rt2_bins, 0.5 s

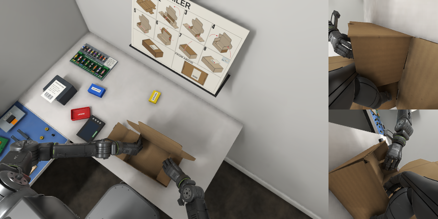R 445 -72 54, 40 24 -88, -13 97 20, 46, tips 12 9 105, 18 68 105, 4 67 105, -10 65 102, -23 67 92. L 435 134 28, 71 12 -69, -12 99 5, 0, tips 13 -33 104, 17 -43 105, 5 -42 104, -11 -41 102, -22 -40 92. Base. Camera 325 -120 1112, 29 23 -93, 61 -79 0

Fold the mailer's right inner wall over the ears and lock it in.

0 129 123 121 108 108 127 180 128 135 126 128 122 127 128 124 127 128 125 128 128 124 127 128 128 128 128 128 128 255 128 128 128 128 128 128 128 128 128 128 128 128 127 128 128 128 128 128
